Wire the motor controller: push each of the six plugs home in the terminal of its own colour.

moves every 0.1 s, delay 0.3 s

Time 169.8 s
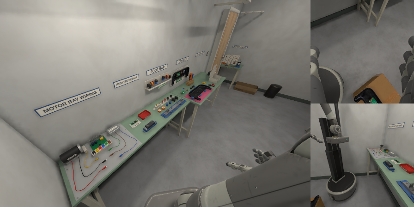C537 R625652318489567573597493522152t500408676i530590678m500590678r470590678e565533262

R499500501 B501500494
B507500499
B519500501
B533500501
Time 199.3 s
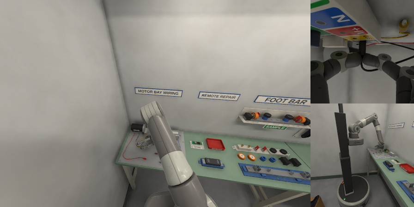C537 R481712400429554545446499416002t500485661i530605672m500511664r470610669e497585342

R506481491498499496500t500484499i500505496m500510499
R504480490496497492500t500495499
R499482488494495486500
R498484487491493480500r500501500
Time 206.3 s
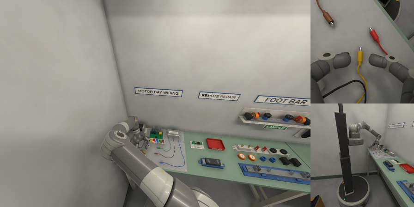C537 R475716369531584456425494434028t500470657i530621660m500521660r470625657e455606315

R501508500501500501500t500504498i500502498m500492497r500499501
R501510500t500510495i500499501m500485492r500496503
R501509500t500502500i500505496m500503501r500504497
R500510500i500505496r500503497
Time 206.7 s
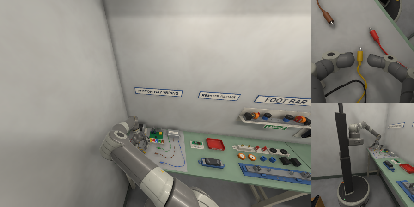C537 R475717369531584456425494434020t500475657i530621660m500518659r470624658e455606315

R500511500i500504496
R500510500t500498502
R500508500
hold
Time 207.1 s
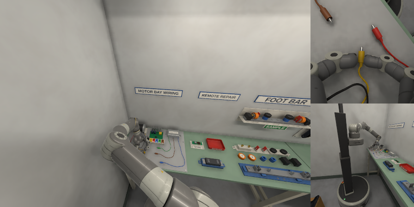C537 R475721369531585457425494434013t500479656i530623659m500516658r470624658e455609315

R499503500r500498502
hold
Rt500499501r500497503
hold
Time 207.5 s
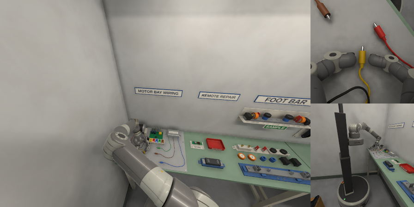C537 R475724369530585457425493434019t500478657i530624657m500520660r470626655e455611317

Rr500496503
Rt500503501m500496500r500497502
Rt500504501m500495500r500498502
hold
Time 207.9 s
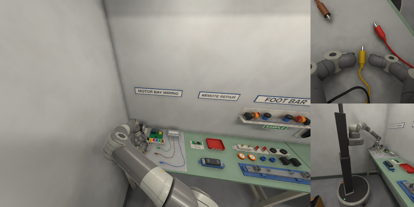C537 R475724369530585457425493434019t500478657i530625657m500520660r470626655e455611317

Rt500504500m500495500r500498502
Rm500495500r500498502
Rt500503500m500495500
Rt500503501m500495500
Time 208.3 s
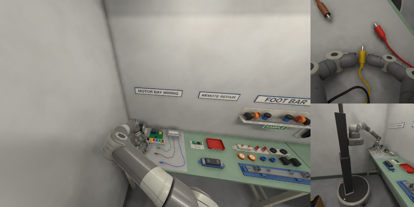C537 R475724369530585457425493434012t500481657i530625657m500516660r470627655e455611317

Rt500502499i500499501m500495497
Rt500502499i500497503m500494497r500496504
R500500499t500503498i500495505m500493496r500495505
R500497499t500504498i500494505m500492496r500494506
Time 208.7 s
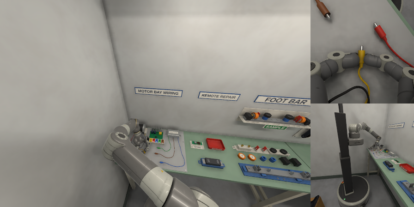C537 R475724369530585457425493434006t500483657i530625657m500512660r470627655e455611317

R500493500i500496503r500494505
R501490500t500505498m500491496r500495504
R501487500t500506497i500497502m500490495r500496503
R500486500i500495503r500494504
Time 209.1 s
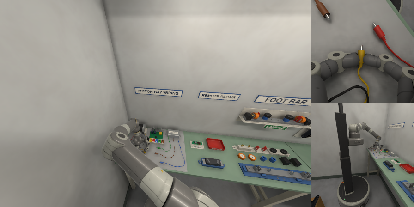C537 R475723369530585457425492434005t500483658i530621661m500512660r470625657e455610316

R499490500t500507497i500493505m500489494r500492506
Rt500508496i500493505m500488493r500492506
Ri500494504m500487493r500492505
Rt500509496i500492505m500486492r500492505
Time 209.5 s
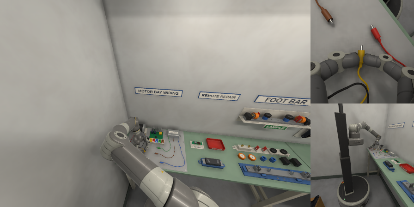C537 R475718369530585457425494434005t500483658i530616664m500511660r470618662e455607315

R501499500t500509495i500492505m500485491r500492505
R502491501503500503500i500493504r500493504
R502482502507499508500t500510494i500494503m500484490r500493504
R504477504512498513500i500495503m500483489r500494503
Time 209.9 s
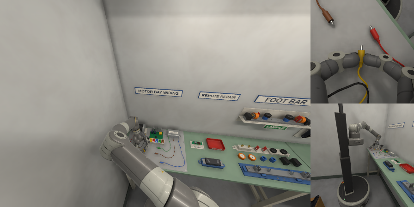C537 R475717369531585457425494434005t500483658i530608669m500511661r470608669e455606315

R506478507516497517500t500511494i500495502m500482489r500495502
R507482510518497519500t500511493i500496502r500496502e504461478
R508485511518497520500t500512493m500481488e509464484
R509488512518497520500i500498501r500498501
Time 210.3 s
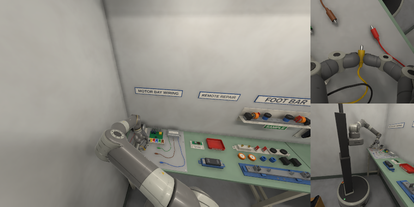C537 R476711370521592467427492432005t500484658i530600674m500511661r470600674e455596309

R509491512519497520500i500499500m500480487r500499500
R510494512518497519500t500513492i500501500m500479486r500501499
R510496512518497519500i500503498m500478486r500504498e525478515
R509497514518497519500t500514491i500505498m500478485r500505498e526486522
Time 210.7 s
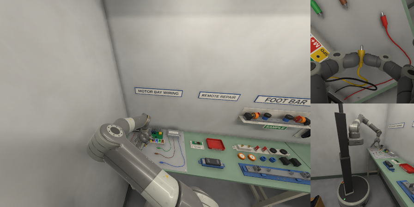C537 R479705376493600493433490427004t500484658i530596676m500511661r470596676e459580303

R509499514518497520500i500505497m500477484r500506498e527494530
R509501516519496521500t500515491i500505498m500476484r500504498e529504539
R510502517519496520500t500515490m500476483e532513546
R510505518518497520500e535521551
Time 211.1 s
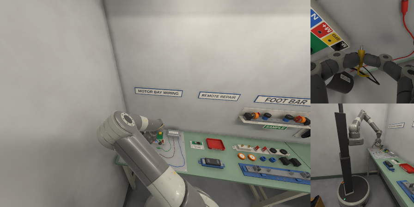C537 R482703382465592519438493422004t500484658i530598674m500511661r470599674e469570308

R510507519517497519500t500516490m500474482
R510511519514497515500
R508513516510498511500t500517489i500499500m500473481
R504516511506498506500
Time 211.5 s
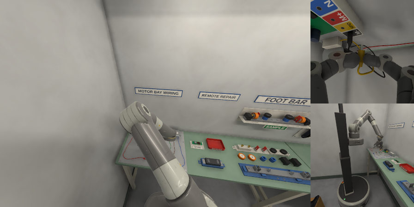C537 R486703389440570539443497418004t500484658i530603672m500511661r470602673e483574326

R502517507502499503500t500518488i500498501m500472479r500499501
R501512503t500517489i500497502m500473480r500496502
Rt500514491i500493504m500478484r500492504
Rt500511493i500493503m500482488
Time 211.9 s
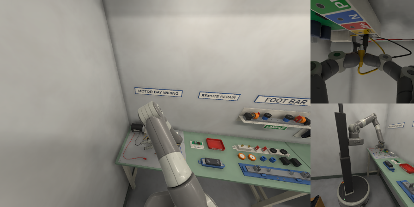C537 R489708396429552547445502416004t500484658i530602673m500511661r470602672e495586341

R499499500i500496502r500495502
Ri500497501
hold
hold
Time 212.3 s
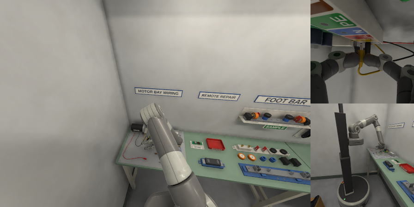C537 R490711397428552547445501416004t500484658i530597676m500511661r470596676e496589344

hold
R500502499
R501504498
R501505499
R500506500
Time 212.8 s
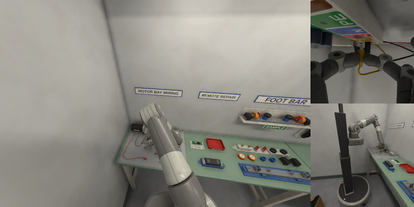C537 R489711397428552547445501416004t500484658i530593677m500511661r470594676e496589344

R499505499
hold
R500502500t500513492i500501499m500479486r500501500
Rt500515490m500476483
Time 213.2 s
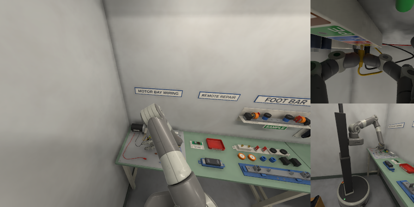C537 R489713397428551547446501416004t500484658i530593677m500511661r470594676e496591344

R501503501t500517489m500473480
Rt500519487i500501500m500470477
R501503500t500521485m500467474
R501503499t500522484m500466472
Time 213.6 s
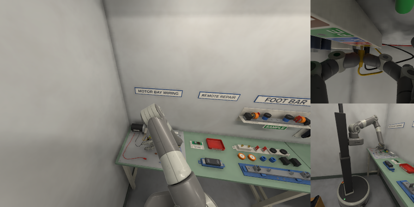C537 R489714397428551547446501416004t500484658i530594676m500511661r470595676e496591345

R501504499
hold
hold
R500502500t500517489m500473481
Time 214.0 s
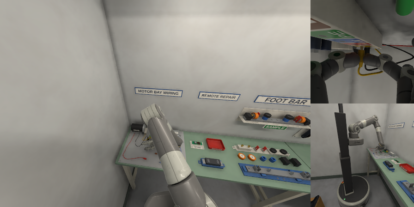C537 R490714397428551547446501416004t500484658i530595676m500511661r470595676e497591345

R500500500t500506497m500490495
Rt500499500m500501500
R500499500t500498500m500502500
R500497500t500496500m500504500
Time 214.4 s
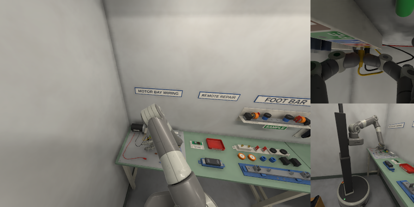C537 R490714397428551547446501416004t500484658i530595676m500511661r470595676e497591345

R499495501t500495500m500505500
R497493502t500495500i500514492m500507500r500514492
R496492504t500498499i500520489m500505499r500517491
R497494503i500522486r500520488
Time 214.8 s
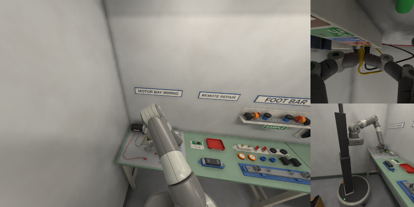C537 R490713397429552547445501416009t500481659i530595676m500514661r470595676e497591345

Ri500517488r500516489
R500500500i500511491r500513490
hold
Rt500504501i500504497m500496500r500505496
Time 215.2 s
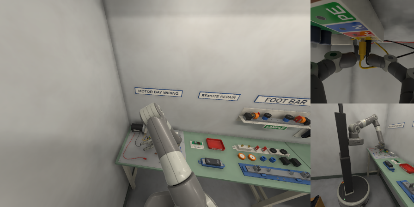C537 R488711398428552547446501416017t500478658i530615665m500519660r470613666e496588343

Rt500505501m500495500
R500501500t500505500m500495500
Rt500504500m500495500
Rt500504500m500495500
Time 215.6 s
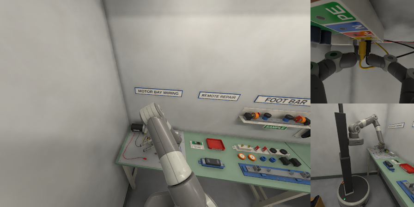C537 R488711398428552547445501416015t500480658i530625657m500518660r470624658e496588343

Rm500495500
Rt500504500m500498500
Rt500500499m500499499
Rt500508495i500498502m500486492r500499501
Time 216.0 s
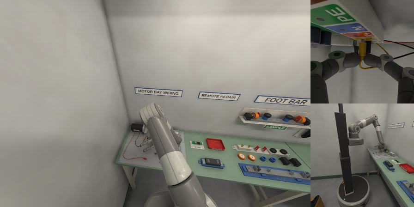C537 R488711398428552547445501416005t500484658i530625657m500512661r470624658e496589343

Rt500516489i500494505m500474482r500496504
Rt500521484i500491508m500466473r500492507
Rt500521485i500492507r500491507
Ri500492506m500467474r500492506
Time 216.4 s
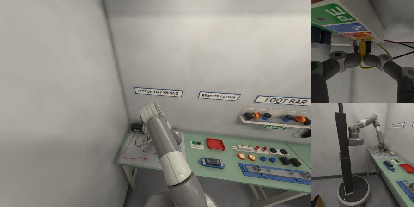C537 R488711398428552547445501416002t500486658i530624658m500511660r470623658e496588343

Rt500521486i500492506r500492506
Ri500494504r500492505
Ri500498501r500493505
R502501499
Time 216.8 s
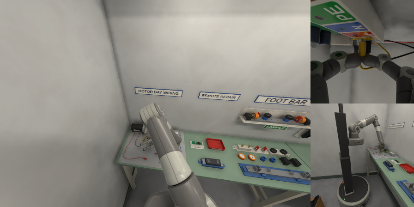C537 R488711398428551547446501416000t500487657i530613667m500509660r470613666e496589343

R502502499t500521485i500502499m500467474r500496502
R503504499r500501499
R503506499
R503508499r500498501e497508502
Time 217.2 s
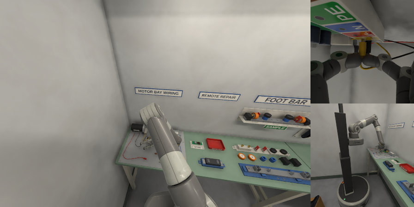C537 R488711399428551547446501416000t500487657i530604673m500510660r470607671e496589343

R503509498
R502510498499500499500
R503511498r500497502
R503510498
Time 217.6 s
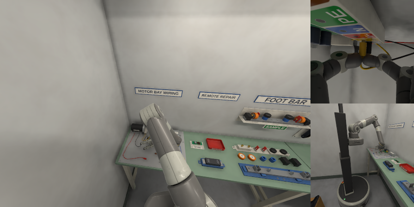C537 R488712399428551547446501416000t500487657i530607671m500510660r470605672e496590344

hold
hold
R501505499t500518488i500503498m500470478r500503498
R500501500t500507494i500505496m500485489r500510493
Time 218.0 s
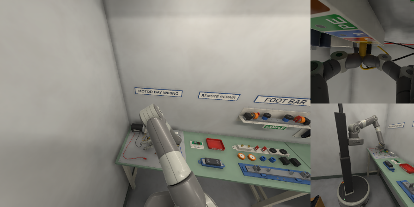C537 R488713399428551547446502416000t500488657i530607671m500510660r470602674e495591345

R500500500t500494500i500513490m500504498r500520486
R500498500t500490501m500511500r500518487
R503492498t500489502m500512501r500513490
R505485494t500491502i500508494m500510502r500506494
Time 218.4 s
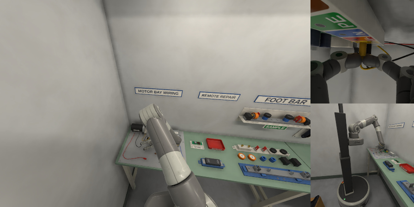C537 R488712399428552547446501416000t500487657i530608670m500510659r470607671e495590344

R505480488500500499500t500496501m500504501r500504496
R502478482498499496500t500499500i500505496m500500501r500504496
R498480478495498490500t500501500i500506495m500499500r500503497
R495484476492498483500
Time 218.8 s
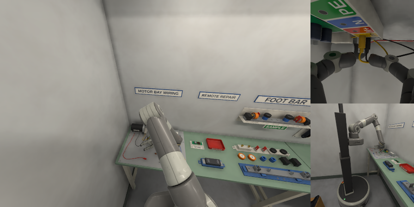C537 R489708397429552547446501416022t500476658i530618663m500521660r470621660e495587342

R492487476490497479500t500501500e465466447
R492489476490496477500r500503497e475464445
R493492478489497476500r500503497e477471445
R493494480489497475500r500503497
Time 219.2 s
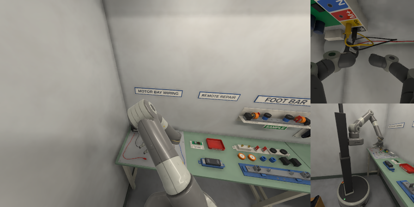C537 R488700387438568540448503414021t500477658i530623659m500521660r470620662e487574329

R491495482490497475500r500506494
R491497482490497476500
R492499483489497476500e466514461
R491501483489496475500e461526464
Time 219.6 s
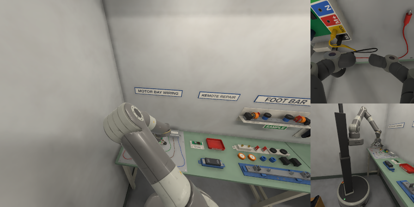C537 R486697377464590524455506411021t500477658i530623658m500521660r470618663e476562307

R490503482489496474500
R490505481489497474500
R492510481489497474500
R492514482489496474500
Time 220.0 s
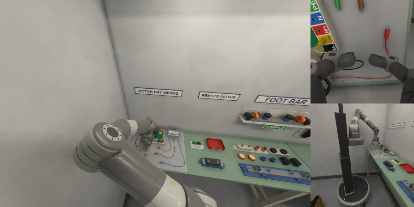C537 R483697368497600508463507407021t500477658i530623658m500521660r470619662e463567290

R492519483490496475500
R493523485491497478500
R495525489492498483500
R497525493494499488500
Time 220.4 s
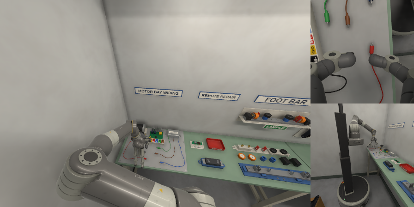C537 R480701360535593493470504405021t500477658i530623658m500521660r470619662e449584281

R498524495497499494500
R499521497
R500512499
R501504500
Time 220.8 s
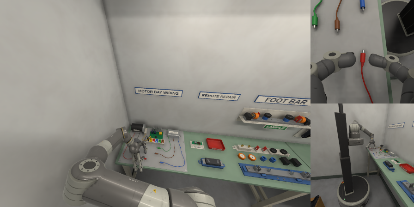C537 R478712355556581485473501404021t500477658i530623658m500521660r470619662e442602281

hold
R500500500
hold
R499506501500501500500
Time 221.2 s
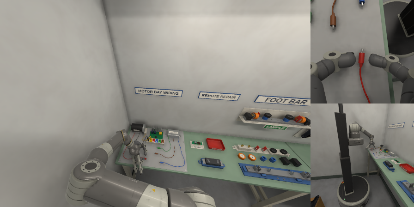C537 R479716355557581485474501404021t500477658i530623658m500521660r470619662e441607282

R499513501500503500500
R500516501
R501513500
R500510499
R500508500
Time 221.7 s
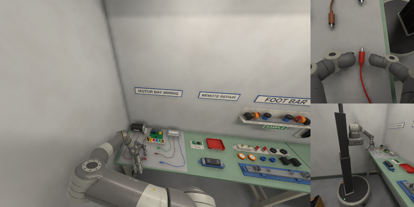C537 R478719355556581484472501404021t500477658i530623658m500521660r470619662e441608284

R500505501
R500503500
hold
hold
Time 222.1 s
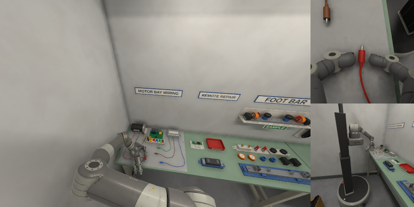C537 R478724355556581484471501404020t500477658i530623658m500521660r470619662e441612285

Rt500504501m500496501
hold
Rm500496501
Rt500503500m500495500
Rm500495500
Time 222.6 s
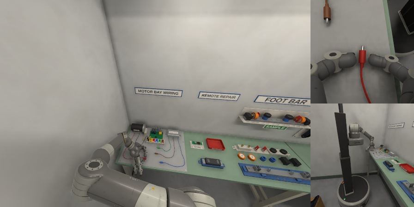C537 R478724355556581484471501404017t500479657i530623658m500519660r470619662e441612285

Rt500503501
Rm500496501
Rt500499500m500497499
Rt500507496i500499501m500485491r500503497
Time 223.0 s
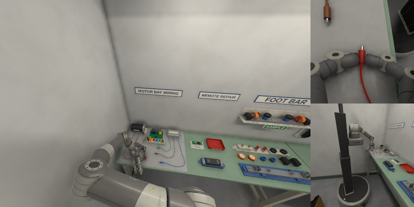C537 R478724355556581484471501404008t500482657i530623658m500514659r470619662e441612285

Rt500515490i500495504m500474481r500499500
R500501500t500519488i500491507m500470477r500496503
R500499499i500491507r500495504
R500496499t500521487i500492506m500468476r500496503
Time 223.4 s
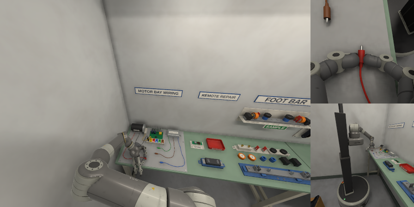C537 R478724355556581484471501404006t500483656i530623659m500512659r470618663e441612285

R500491500i500492505m500469476r500498502
R501488500t500517490i500492505m500472481r500496502
R500486500t500514492i500492505m500476485r500494504
R500487500t500511494i500492505m500481488
